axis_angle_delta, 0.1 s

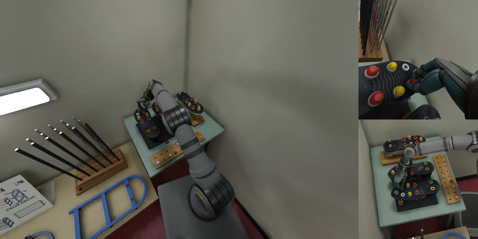R 637 174 940, -4 4 -100, 66 75 0, 10, tips 12 27 104, 21 49 106, 6 50 105. Base. Camera 15 134 1490, 63 -21 -75, -32 -95 0

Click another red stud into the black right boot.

position: 0.0 0.0 -0.1; gripper: 0.0; thumb: 0.3 1.2 -0.4; index: -0.2 -0.7 -0.2; middle: 0.0 -0.5 -0.2
